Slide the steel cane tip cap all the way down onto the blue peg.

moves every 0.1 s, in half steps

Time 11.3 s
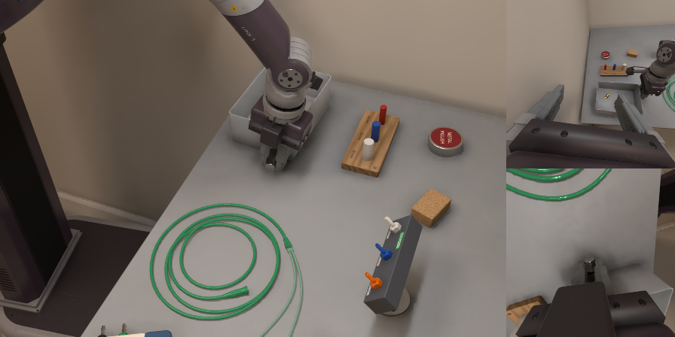C546 R497712459486599507412484544018e462600453 L495646518575562479457523412094e450541530

R498498500513502491508
R498496500524504482500
R500494498530506477500
R500494496530506477500
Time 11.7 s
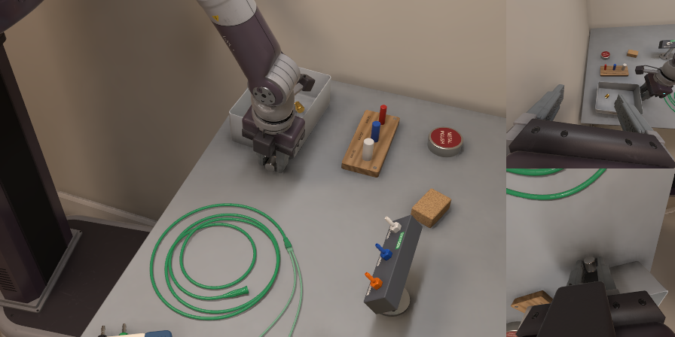C546 R497711460499597525411488544026e462596448 L495646518575562479457523412094e450541530

R498494496532504477500
R498494496532502477500
R498496496532502475500e489514453
R498496498532504475500
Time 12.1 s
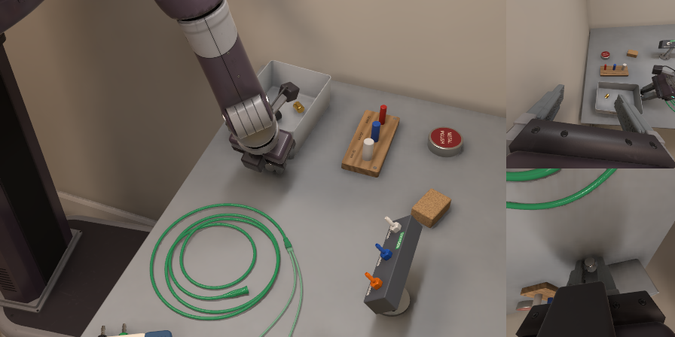C546 R497711459516587546411493544026e460597438 L495646518575562479457523413094e450541530

R500496500532502475500
R500496500532502475500
R498496498532502475500
R498498500532500477500
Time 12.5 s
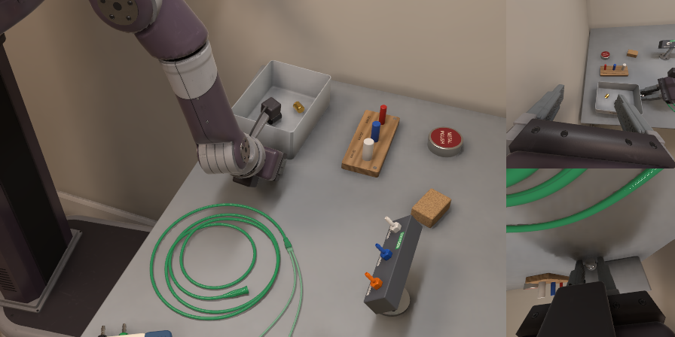C546 R497710459531570564411499545026e456604429 L495646518575562479457523413094e450541530

R498498500521500486500
hold
hold
hold
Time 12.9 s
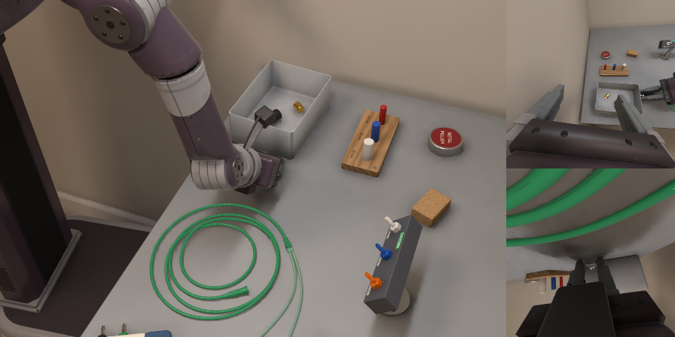C546 R497710459534564569411500545026e454608426 L495646518575562479457523413094e450541530

R498500502500500500474
hold
hold
hold
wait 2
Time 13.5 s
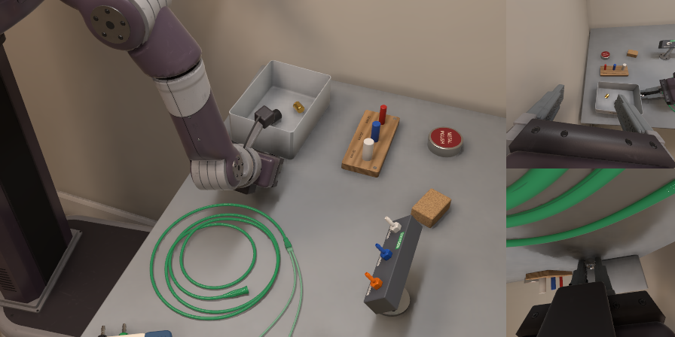C546 R497710459534564569411500545018e454609426 L495646518575562479457523413094e450541530

R500494500
R500482502498500498500
R502452502490498497500
R506424503483498496500
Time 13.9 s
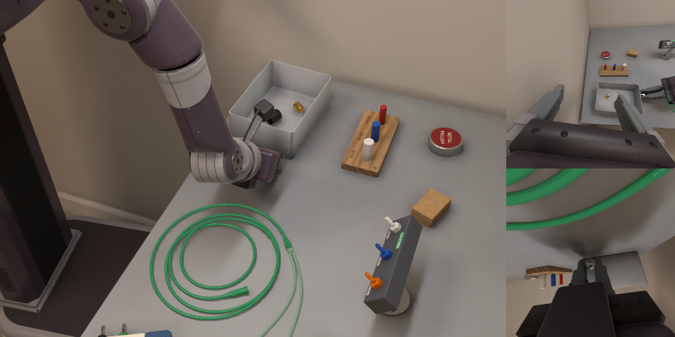C546 R498706459535566567411502545018e455602427 L495646517575562479457523413094e450541530

R517414506477496494500
R527418509475496492500
R541428512473496493500
R554442515471496491500
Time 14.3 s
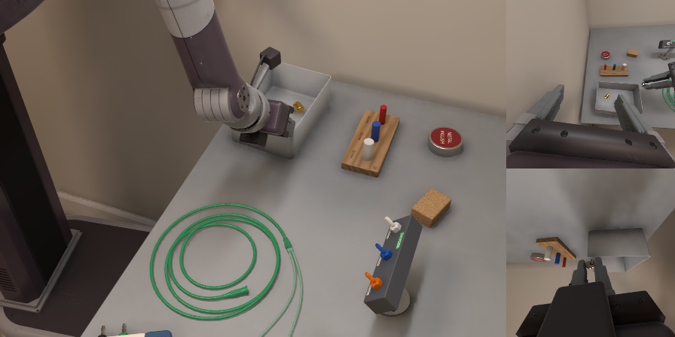C546 R504689461538575554410515541018e457581434 L495646518576562479457523412094e450541530

R566458518469496491500
R570470517467492487500
R543484510461462474500
R514494503456428462500
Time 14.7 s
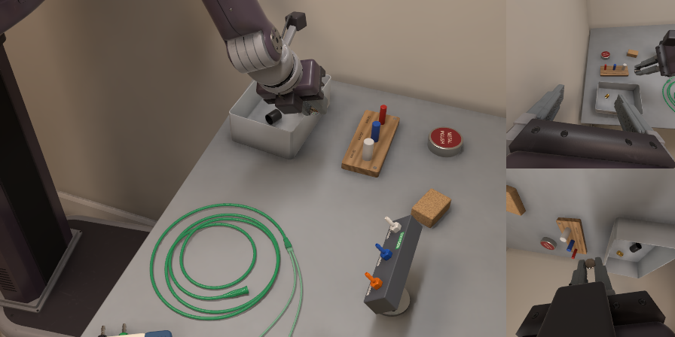C546 R517683464541582540409535522018e458575443 L495646518575562479457523412094e450541530

R500498500456414458500
R496498500456412458500e496504500
R498496500453410456500
R498498500454410458500
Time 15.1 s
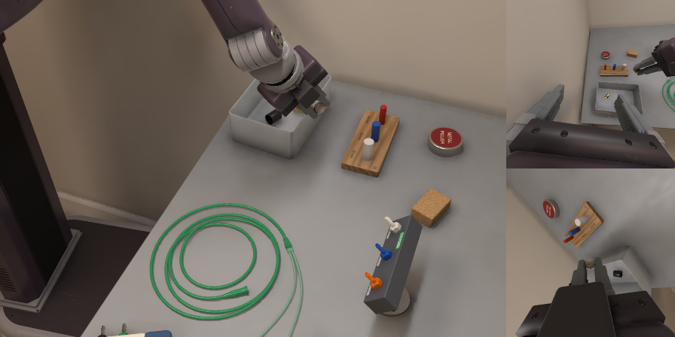C546 R517682464542582539428556459018e456576444 L495646518576562479457523412094e451541530

R496500500454410458500 L498500500
R502498502454418460500
R533500509459448472500
R566502518464480483500
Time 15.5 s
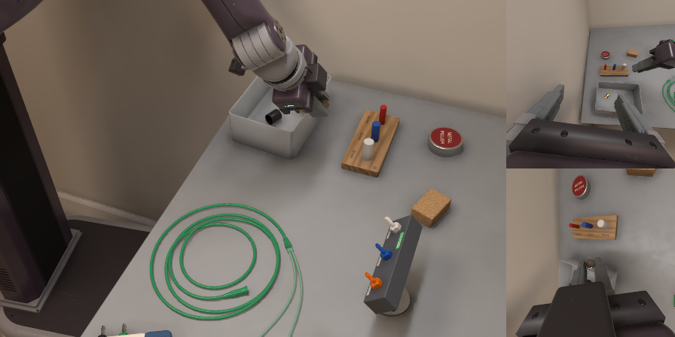C546 R520683465543583536490544411018e455579446 L495646518575562479457523412094e451541530

R578508520466496485500
R574514519468502483500
R566518518468504483500
R556522515468504481500
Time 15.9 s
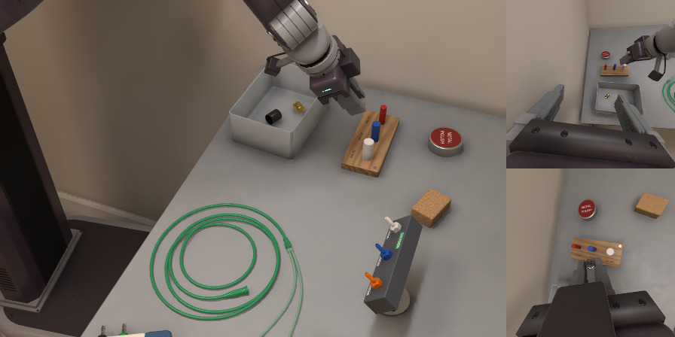C546 R536686469551585516496521402018e461586456 L495646518575562479457523412094e451541530

R539528510470504479500
R527530505474506478500
R514522503480506482500
R504512502487504489500
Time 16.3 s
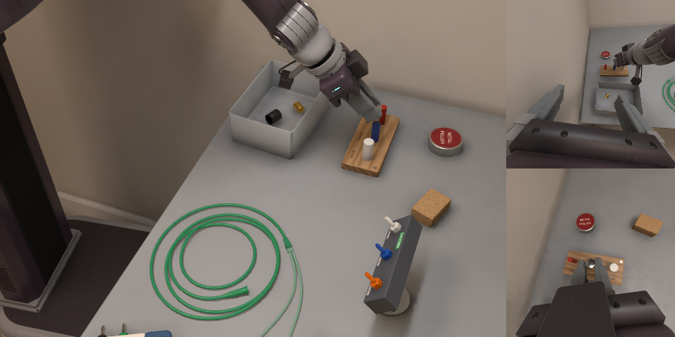C546 R543693470562578499495502400018e461596463 L495646518575562479457523412094e451541530

R498506500495502494500
hold
hold
R498498498500500500500
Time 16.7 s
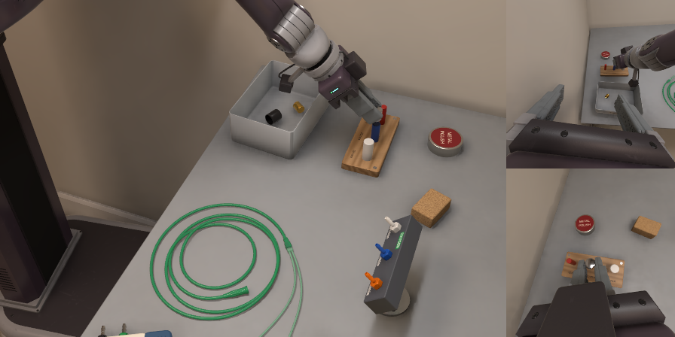C546 R543694471564577497495500400018e460598464 L495646518575562479457523412094e451541530

hold
hold
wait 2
R496496500
hold
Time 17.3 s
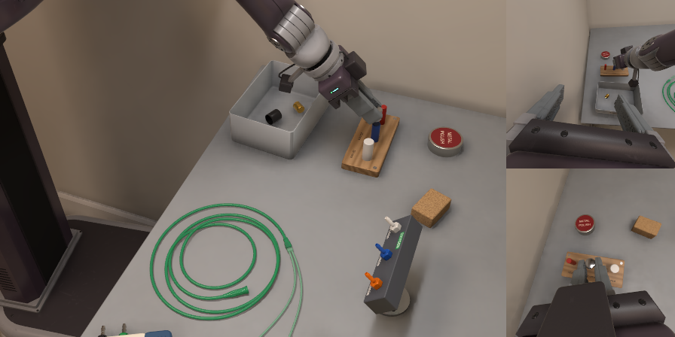C546 R543694471564577497495500400018e460598464 L495646518575562479457523412094e451541530

R496496498
hold
hold
hold
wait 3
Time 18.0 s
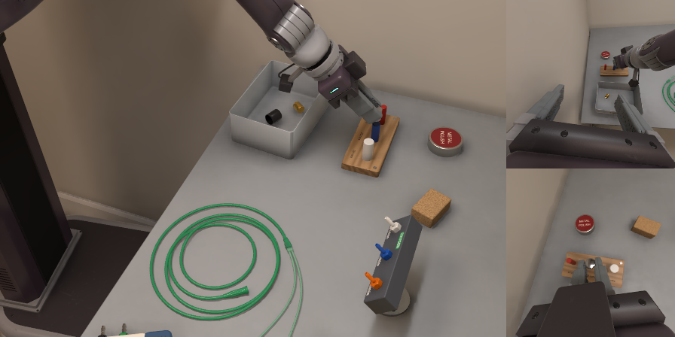C546 R543693470564577497495500400018e460598464 L495646518575562479457523412094e451541530

R500502502
R502506504
R500510502
R498510500
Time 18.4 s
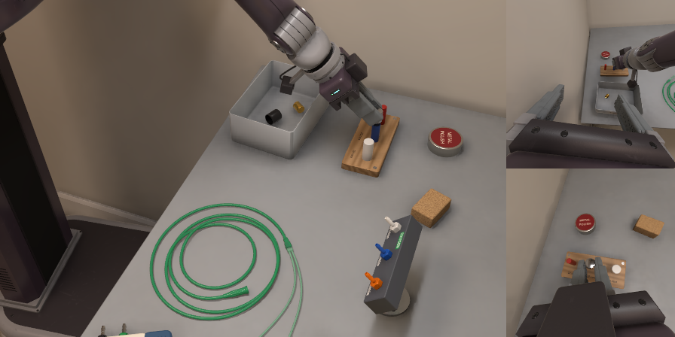C546 R544695471564577497495500400018e460600464 L495646518575562479457523412094e451541530

R498508498
R498508498
R498508498
R498508500
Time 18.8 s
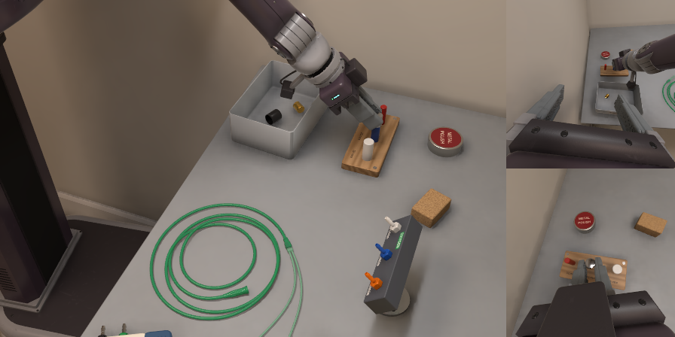C546 R544697471564577497495500400018e460602464 L495646518575562479457523412094e451541530

R496512500
R496514500
R498512498
R498512498
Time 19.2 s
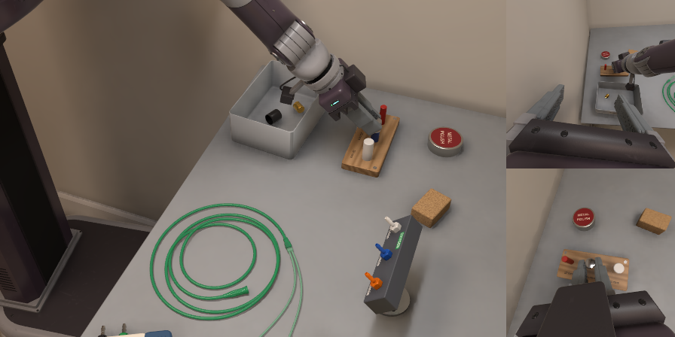C546 R544701471564577497495500400018e460606464 L495646518575562479457523412094e451541530

R498510498
R496506500
R496502500
hold
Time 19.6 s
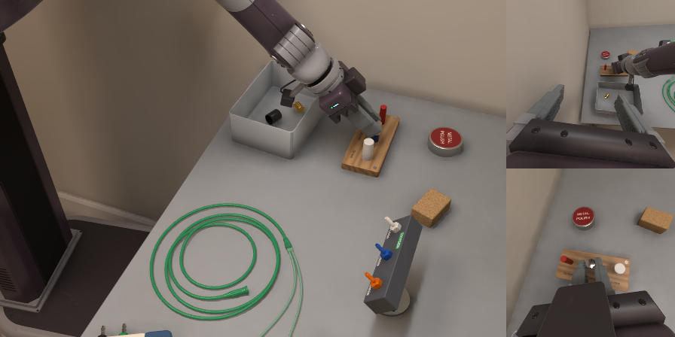C546 R544702471564576496494500400018e459608464 L495646518575562479457523412094e451541530

R496502498500498500500
hold
hold
R496502498500500502510
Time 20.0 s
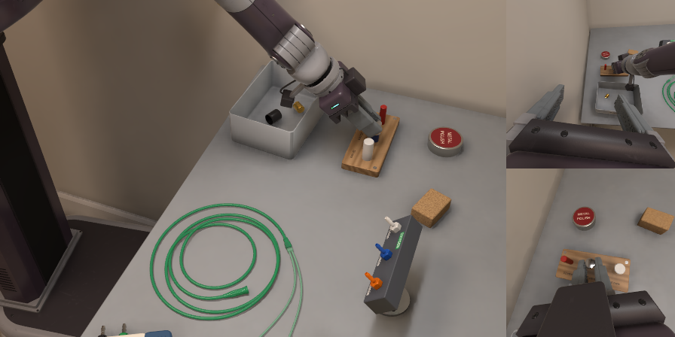C546 R544702471565576497495500400018e459608464 L495646518575562479457523412094e451541530

R496502498500500502509
R496502498
hold
R496494500
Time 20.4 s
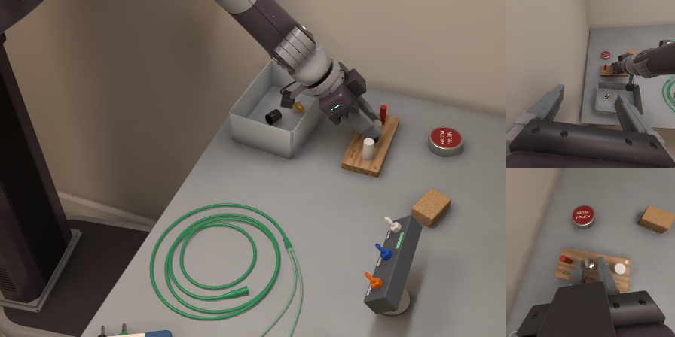C546 R544703471564577497495500400027e459608464 L495646518575562479457523412094e451541530

R492480501
R488462499
R480436500
R468418501500500500540
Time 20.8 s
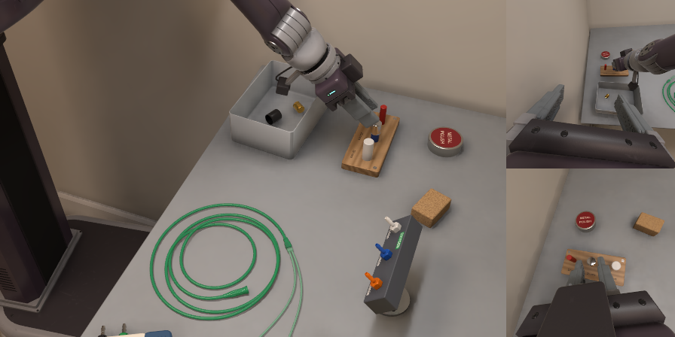C546 R541693471564577497495500400028e459599464 L495646518575562479457523412094e451541530

R458408500500500500540
R450412499500502500528e458414498
R454424499e460426498 Le500500500
R460442500
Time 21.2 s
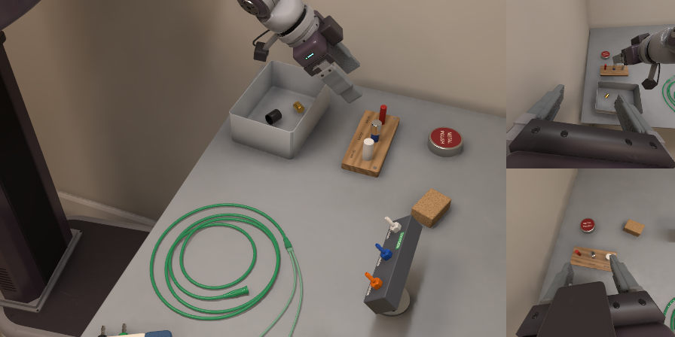C546 R532675472565576497495500400069e452580464 L495646518576562479457523412094e451541530

R474462501
R486480499
R492492499
hold
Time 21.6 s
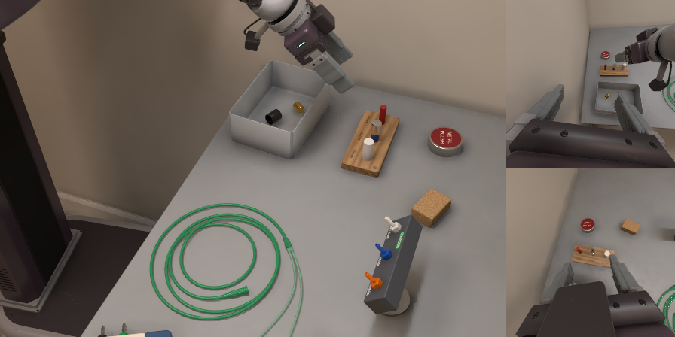C546 R529672472564577497495500400069e449574465 L495646518575562479457523412094e451541530

hold
hold
hold
hold
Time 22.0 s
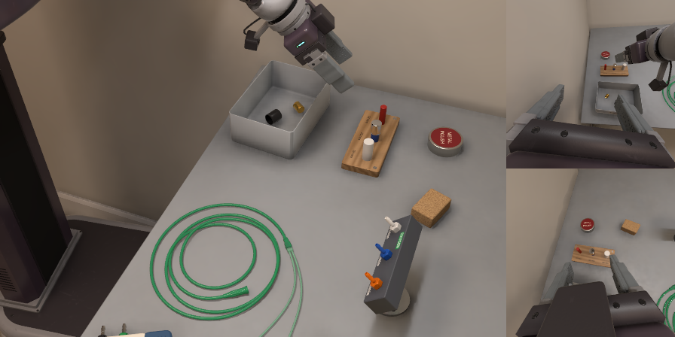C546 R529672472564577497495500400069e449574465 L495646518575562479457523412094e451541530

hold
hold
hold
hold
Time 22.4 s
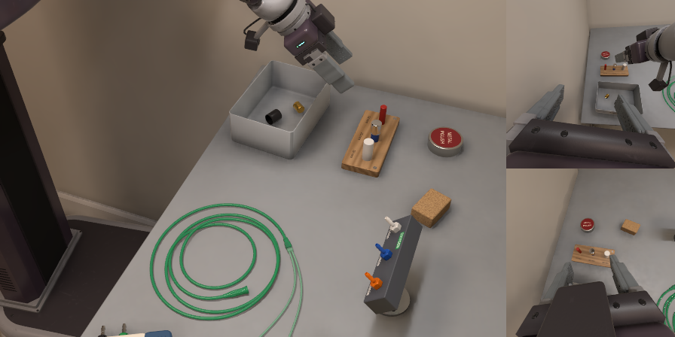C546 R529672472564577496495500400069e449574465 L495646518575562479457523412094e451541530

done
